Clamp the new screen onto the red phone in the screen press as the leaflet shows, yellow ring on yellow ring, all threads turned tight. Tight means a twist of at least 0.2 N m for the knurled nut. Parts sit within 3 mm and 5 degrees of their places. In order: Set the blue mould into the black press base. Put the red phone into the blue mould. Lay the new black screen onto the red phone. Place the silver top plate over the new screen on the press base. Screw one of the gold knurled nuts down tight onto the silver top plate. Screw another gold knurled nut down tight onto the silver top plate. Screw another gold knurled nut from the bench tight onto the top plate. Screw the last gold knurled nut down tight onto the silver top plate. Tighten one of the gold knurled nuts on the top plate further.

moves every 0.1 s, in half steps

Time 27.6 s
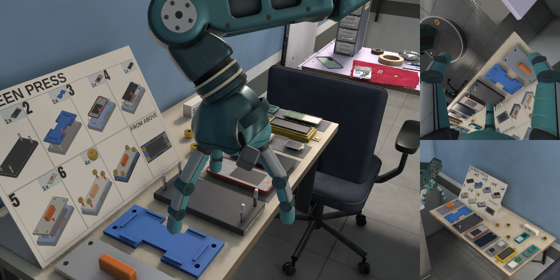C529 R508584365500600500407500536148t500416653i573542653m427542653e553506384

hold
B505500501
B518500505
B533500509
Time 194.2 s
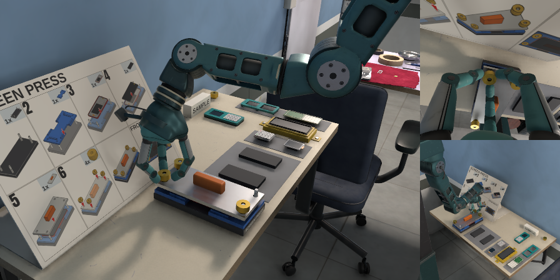C529 R480620432500600501565499576027t500477652i518510652m481511651e554557426

R498500499500374500500
R498500499500374500500
R498498499498374499500
R500498500501374498500
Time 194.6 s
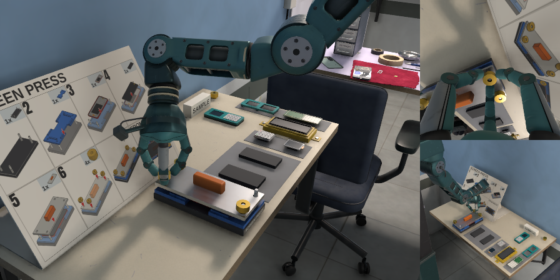C529 R480620433499600500481499598028t500477651i518511652m481511651e539548431

R500498500501374498500t500500501i501501500m499500501
R500500500501374498500
R501500498500374500500
R501500496500374500500
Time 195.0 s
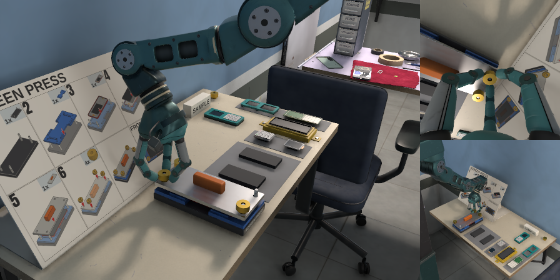C529 R480620433499600500411499546029t500477652i519511652m480512652e524537429

R501500496501374498500t500499500
R500498500500374500500i501501500m499500500
R500500500500374500500i501501501
R502500499502376501500t500499500
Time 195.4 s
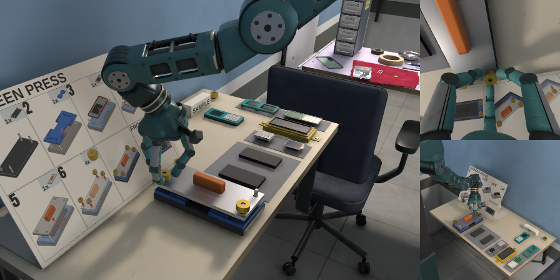C529 R480620433499600499408499460031t500476652i520512652m480512652e526539421

R501500498502376501500
R502500499502376501500
R502500501502374501500
R504500501502374501500
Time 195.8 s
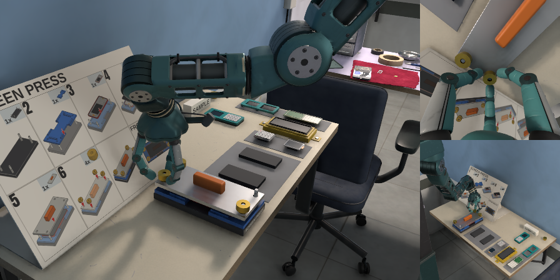C529 R480620432500600499473499404032t500476652i521512653m479512652e540550416

R502500501502374501500
R502502501500374500500
R502502501500374500500
R502500501499382502500
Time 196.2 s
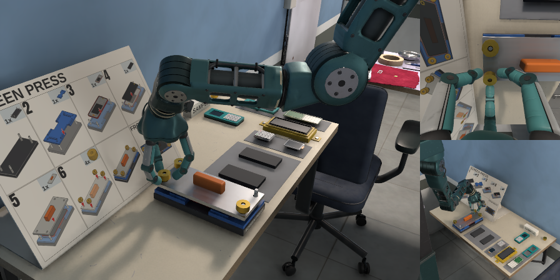C529 R480620432501600500559499419032t500476652i521512653m479512652e556558417

R502500501499390502500
R499500502501418502500
R498500501501458502500
hold
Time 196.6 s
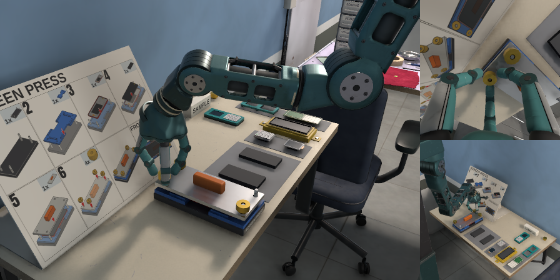C529 R480620432499600500594501465032t500476652i521512653m479512652e562560419

hold
hold
hold
hold
R502502501
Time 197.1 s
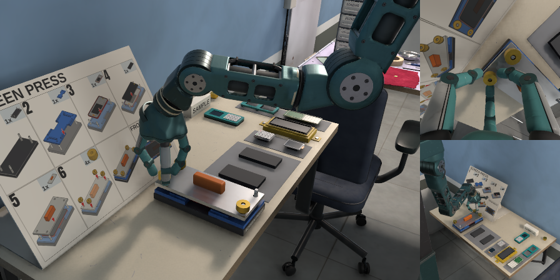C529 R480620432499600500594501465032t500476652i521512653m479512652e562560419

R502502501
hold
hold
Rt500503500i497498500m502499500
R500500500500504500500t500505500i496498500m504498500
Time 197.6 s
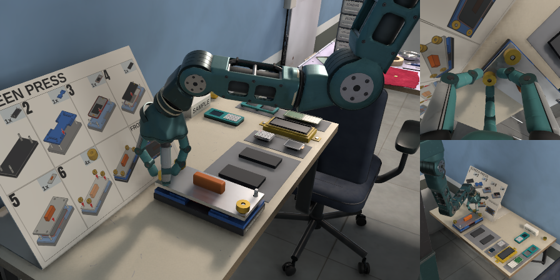C529 R480620432500600500594500465029t500477652i520511653m480512652e562560419

R500500500500512500500
R500500500500526500500t500501500i497498499m502499500
R500500500498558499500t500504498i494497497m505497498
R500500500498588499500i494496497m505497497
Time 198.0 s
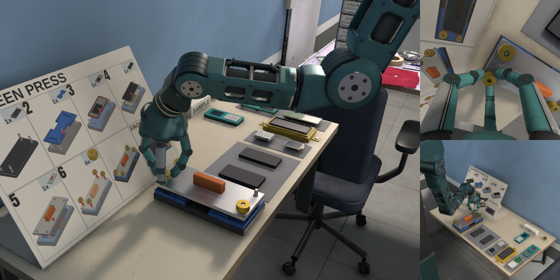C529 R480620432500600500584500446024t500479653i517510652m482510652e561560418

R500500500500608500500t500506497m506496497
R500500500501620498500t500506497i494496497m507496496
R498500499501624498500t500507497i493496496m508495496
R498498499500626500500t500507497i492495496m509495496
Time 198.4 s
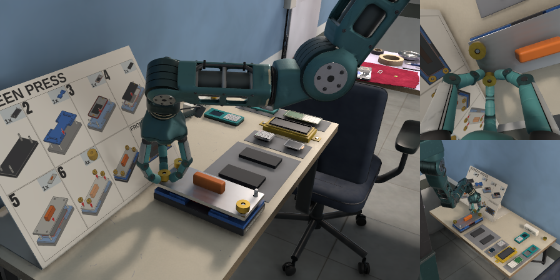C529 R480621432500600499508499400022t500480652i516509652m483510651e549555416

R500498500500626500500t500507497
R499498502500626500500
R499498502501624498500
R499498502499624498500
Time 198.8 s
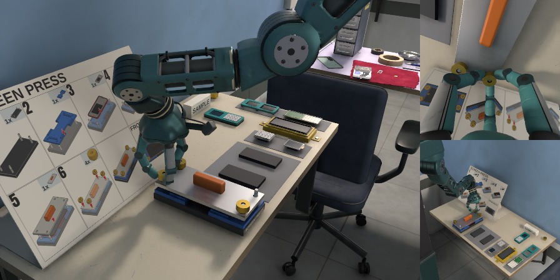C529 R480621432499600500428500431022t500480652i516509652m483510652e533545417

R499498502498626499500
R501498502498626499500
R501498502498626499500
R501498502498626499500
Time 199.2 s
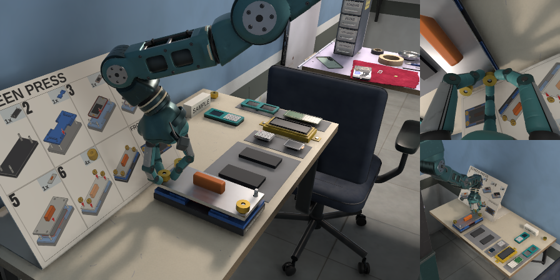C529 R480621432500600501401500513022t500480652i516509652m483510652e522535425

R501498502498626501500
R501498502498626501500
R501498502499626502500
R501498502499626502500
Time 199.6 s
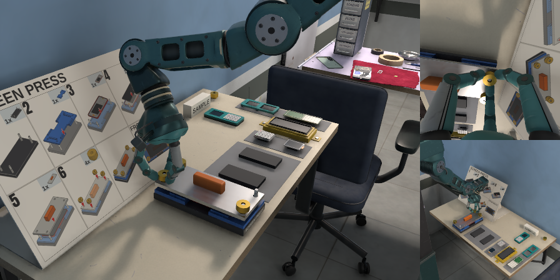C529 R480621432501600501447499585022t500480652i516509652m484510652e529541431

R502498501499626504500
R502498501497626503500
R502498501497626503500
R502498501499626502500
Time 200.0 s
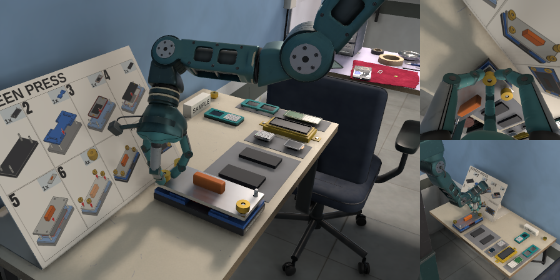C529 R480621433501600500532499595022t500480652i516509652m484509651e545552430

R502498501501626502500
R502498499501628504500
R502498499501622504500
R502498501499612504500i492494496m507494496
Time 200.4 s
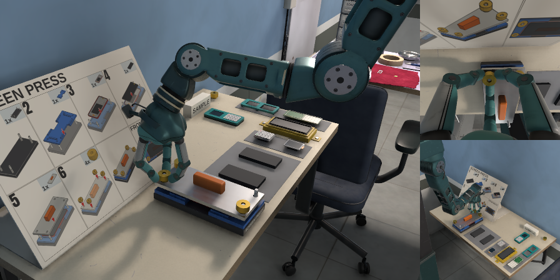C529 R480621433502600500593499537022t500480652i516509652m484509651e559559424

R500496500501590504500i492494496m507494496
R500496500501552504500i492494496m507494496
Ri492494496m507494496
Rt500506498i494495497m506495497
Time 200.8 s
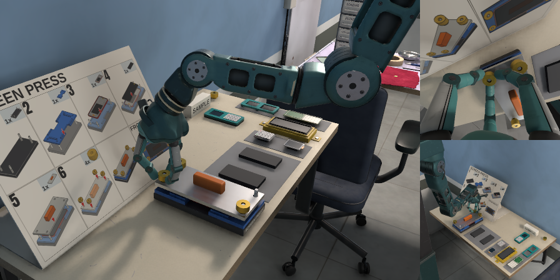C529 R480621433500600499600500506022t500480652i516509652m483510652e562560421

Rt500505498i496496497m504496497
Ri496495497m504496497
Ri496495497m504495497
R500494500i496495498m504495498
Ri496495498m504495498
Ri496495498m504495498
Ri495495497m505495497
Ri495495497m505495497
Ri496496498m504496498
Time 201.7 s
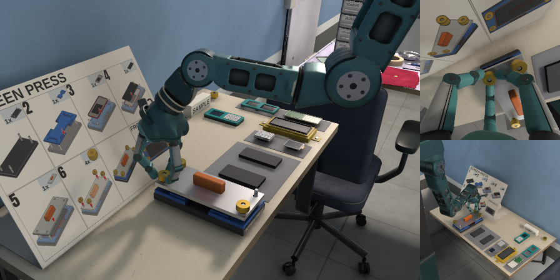C529 R480620433500600500600500506023t500480652i516509652m483510652e563560421

R500496500500496500500t500502499i498498499m502498499
R500496500500486500500t500499500i501500500m499500500
R500498500500456500500m499501500
R500500500501420498500t500498500i502501500m498501500
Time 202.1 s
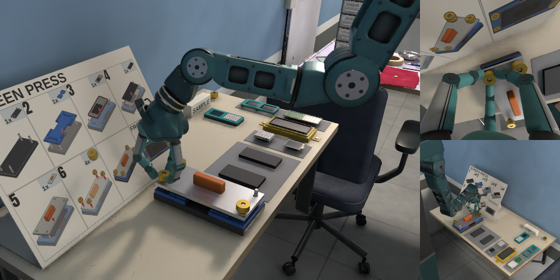C529 R480620432500600500598500520025t500479652i517510652m482510652e562560422

R500500500501394498500t500498500
R500500500500382500500
R499500502499376502500
R498500501499374502500i502501500
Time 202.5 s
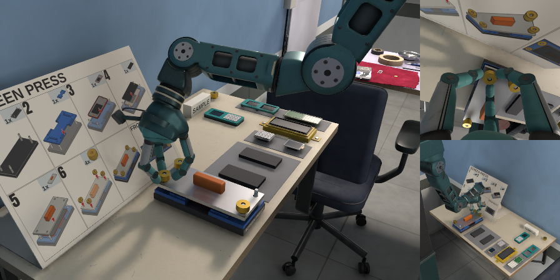C529 R480620433500600501554500584029t500477652i519511652m481511652e552556427

R498500499500374500500m499501500
R500500500501374498500i502501500
R500498500501374498500t500499500
R498498499501374498500
